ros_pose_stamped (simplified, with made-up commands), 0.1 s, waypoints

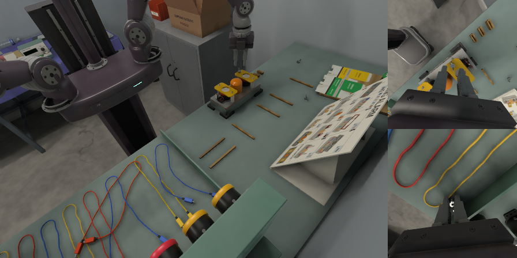R 352 -622 13, 0 0 -100, 82 -58 0, 13. L 309 491 151, 0 0 -100, 77 64 0, 27. Base. Camera 812 -111 618, -56 34 -75, 63 76 -13
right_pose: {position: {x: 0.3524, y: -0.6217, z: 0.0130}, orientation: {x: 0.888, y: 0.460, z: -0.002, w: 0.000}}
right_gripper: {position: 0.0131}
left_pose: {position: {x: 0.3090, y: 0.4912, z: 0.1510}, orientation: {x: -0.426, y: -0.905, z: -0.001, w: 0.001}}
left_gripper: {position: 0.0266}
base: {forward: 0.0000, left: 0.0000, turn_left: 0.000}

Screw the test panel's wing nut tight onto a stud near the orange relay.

right_pose: {position: {x: 0.3526, y: -0.6215, z: 0.0134}, orientation: {x: 0.888, y: 0.460, z: -0.001, w: 0.001}}
right_gripper: {position: 0.0000}
left_pose: {position: {x: 0.3089, y: 0.4912, z: 0.1510}, orientation: {x: -0.423, y: -0.906, z: 0.000, w: 0.000}}
base: {forward: -0.0003, left: -0.0007, turn_left: 0.000}
